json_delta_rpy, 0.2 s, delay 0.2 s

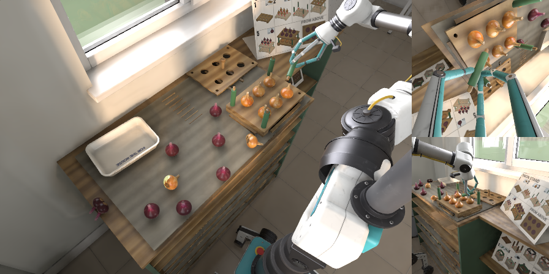R 345 -658 169, 45 31 -84, 79 30 54, 13, tips 0 -24 200, 5 4 200, -8 5 201. Base. Camera 136 308 969, 32 -46 -83, -83 -56 -1

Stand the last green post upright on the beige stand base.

{"arm": {"position": {"x": -4.5, "y": 1.7, "z": 5.4}, "rotation": {"roll": -4.3, "pitch": -4.6, "yaw": 6.1}, "grip": 0.00}}
